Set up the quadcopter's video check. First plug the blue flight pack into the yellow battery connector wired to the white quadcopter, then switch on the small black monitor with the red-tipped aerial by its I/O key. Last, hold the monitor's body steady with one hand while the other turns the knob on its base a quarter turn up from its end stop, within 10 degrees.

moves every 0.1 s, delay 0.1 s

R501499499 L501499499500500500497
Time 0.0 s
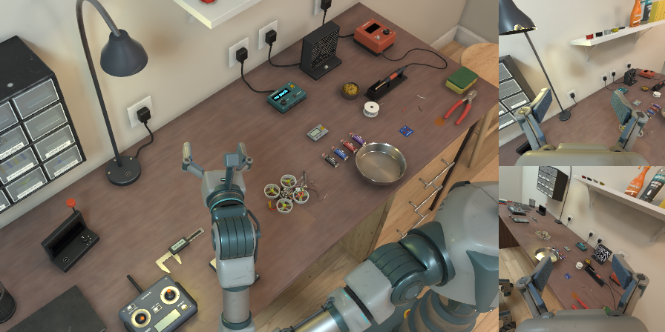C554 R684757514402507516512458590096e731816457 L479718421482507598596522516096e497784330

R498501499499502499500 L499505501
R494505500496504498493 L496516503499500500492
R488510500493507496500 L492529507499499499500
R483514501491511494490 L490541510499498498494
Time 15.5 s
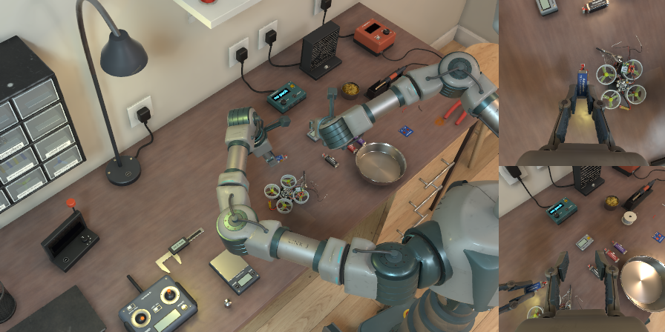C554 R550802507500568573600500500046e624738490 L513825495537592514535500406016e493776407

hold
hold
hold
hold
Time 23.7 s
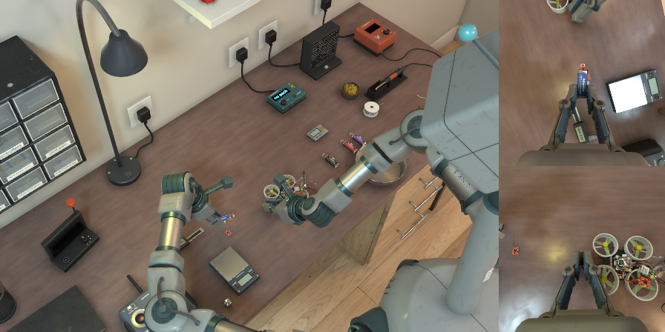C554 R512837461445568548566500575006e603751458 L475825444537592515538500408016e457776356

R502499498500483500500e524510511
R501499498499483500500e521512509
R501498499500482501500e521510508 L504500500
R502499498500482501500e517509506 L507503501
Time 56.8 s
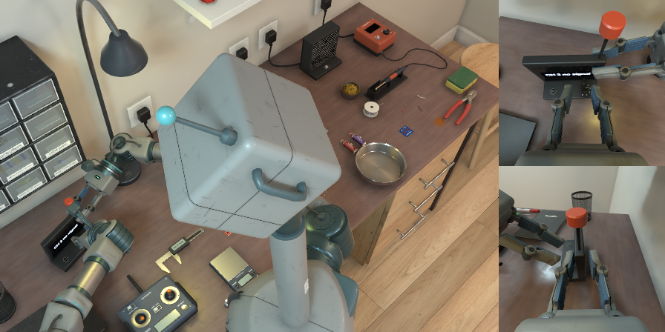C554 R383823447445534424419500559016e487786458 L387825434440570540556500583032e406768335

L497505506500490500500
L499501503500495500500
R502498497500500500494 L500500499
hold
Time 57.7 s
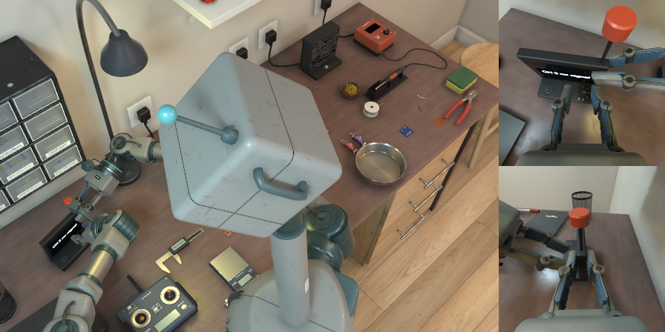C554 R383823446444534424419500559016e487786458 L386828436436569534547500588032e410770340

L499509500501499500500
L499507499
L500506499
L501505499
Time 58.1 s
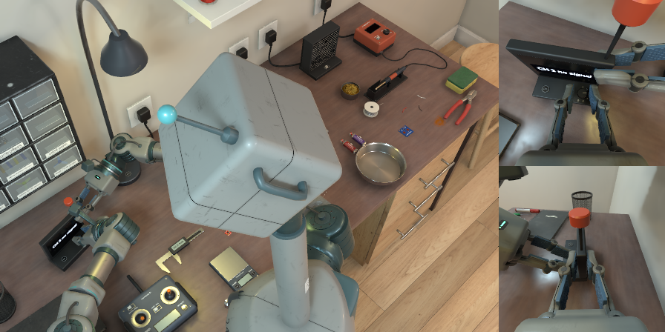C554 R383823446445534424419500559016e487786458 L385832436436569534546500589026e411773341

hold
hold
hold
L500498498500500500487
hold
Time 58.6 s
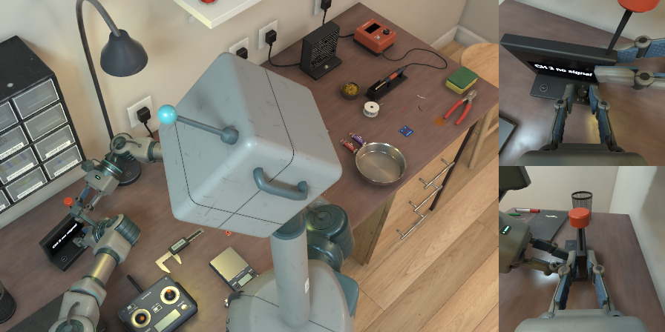C554 R383823446445534424419500559016e487786458 L386833436436569534546500589026e411773341

hold
hold
L501498499500501500500
L501498498500503500494
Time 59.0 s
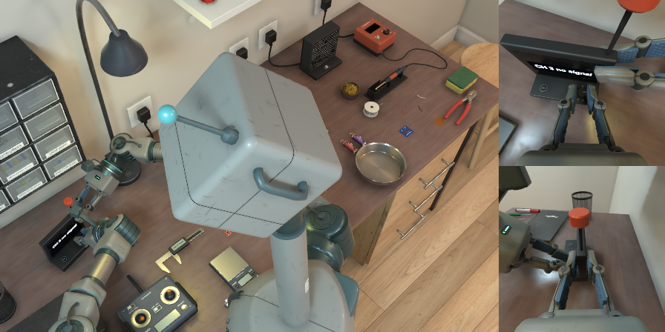C554 R383823446445534424419500559016e487786458 L386833436436569534546500589017e411773341

L500498498500507500500
L500498498500510500500
L500498498500512500500
L500498498500513500500
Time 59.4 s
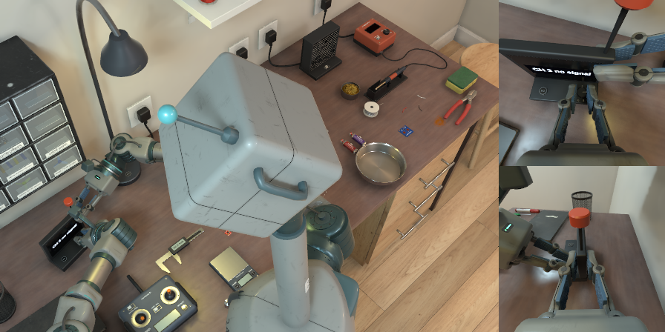C554 R383823446444534424419500559016e487786458 L385833436441569541557500582017e408773336

L500498498500511500500
L500498498500508500500
L501498498501505500500
hold
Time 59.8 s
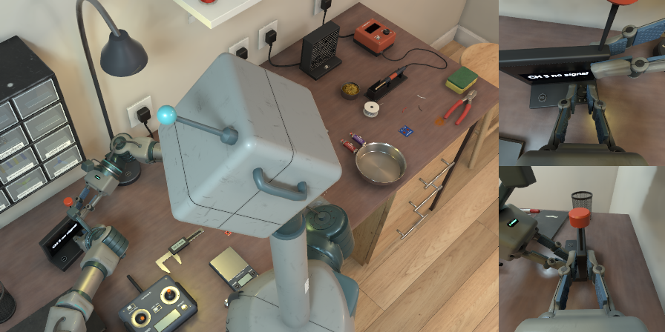C554 R383823446445534424419500559016e487786458 L385833436448569550569500573017e405772332

hold
L501498498500500500515
hold
hold
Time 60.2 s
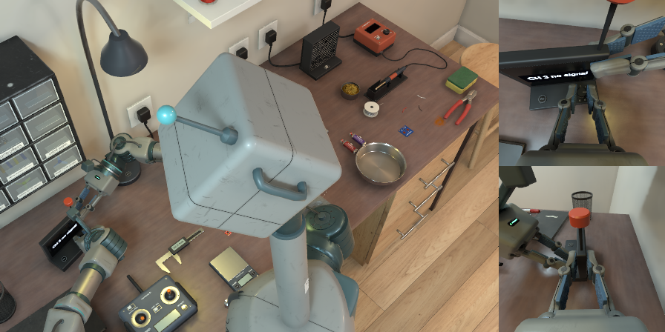C554 R383823446445534424419500559016e487786458 L385833436448569550569500572023e405772332

hold
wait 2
L500498499
L500496499
L501492499e501494504
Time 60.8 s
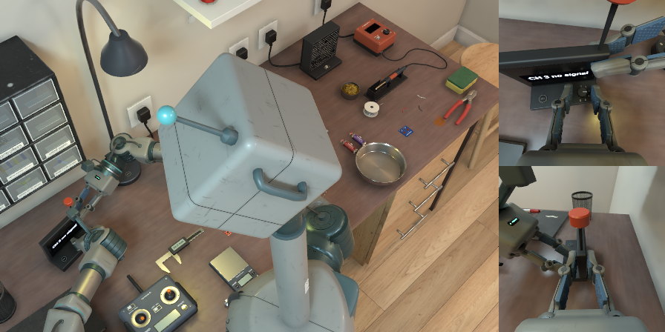C554 R383823446445534424419500559016e487786458 L385832436448569550569500572032e405772332

L501488499
R501498498500500500522 L502485498500500500506
L507484493
R502498499 L511482489
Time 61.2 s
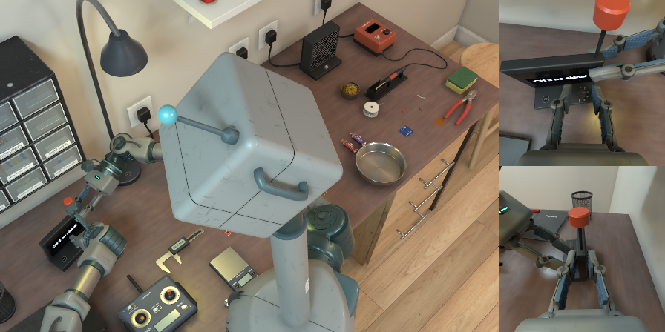C554 R383823446445534424419500559033e486786458 L387827435448569550569500572038e404768331

R505497502 L516480485
R508496506 L521479482500500500509
R513494511 L522478481
R517494513500500501513 L523478480500500500523e496486491
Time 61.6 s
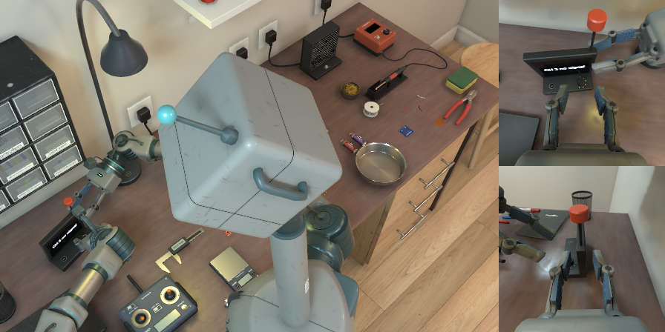C554 R386822450445534424419500559038e489786460 L395819428448569551569500572047e402763325

R523494510 L525478479
R529494503500500500532 L525480480499500500525
R535494498 L520483483
R538495493500500500515 L514488488
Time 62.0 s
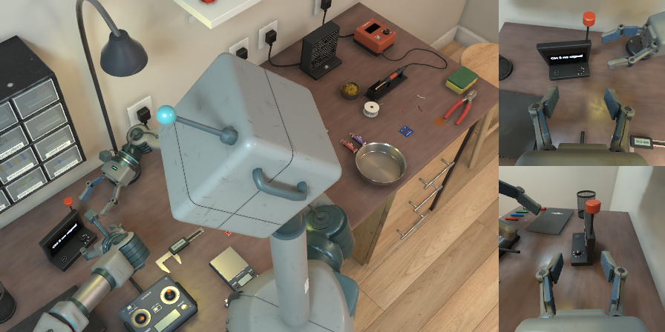C554 R398820452444534424420500559070e504786469 L405810420448569551570500572080e400757321

R532495492 L508493493
R523496494
R512497496
hold
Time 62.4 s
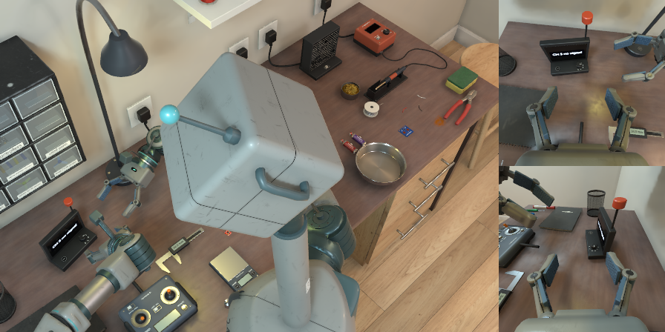C554 R408819450444534425420499560080e516786474 L407809418448569550569500572080e400757321

hold
hold
hold
hold
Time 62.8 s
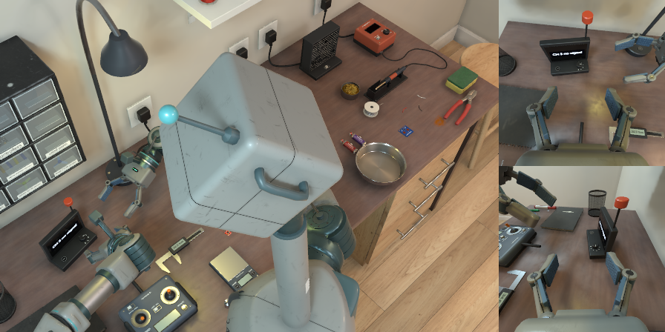C554 R408819450444534424419500559080e516786474 L407809418448569550570500572080e400757321

hold
hold
hold
hold
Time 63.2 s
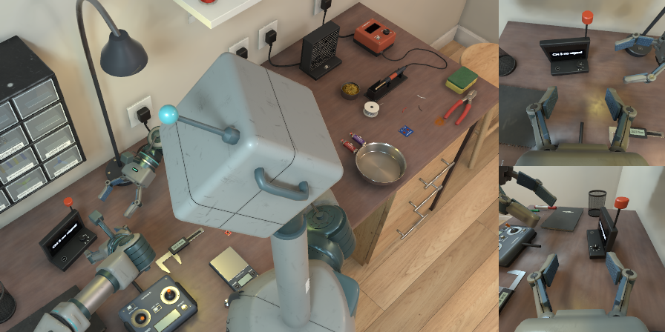C554 R408819450444534424419500559080e516786474 L407809418448569550569500572080e400757321

hold
hold
hold
hold
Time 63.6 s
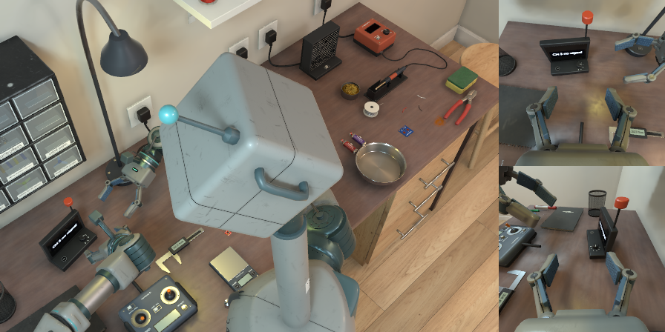C554 R408819450444534424419500559080e516786474 L407809418448569550569500572080e400757321

done
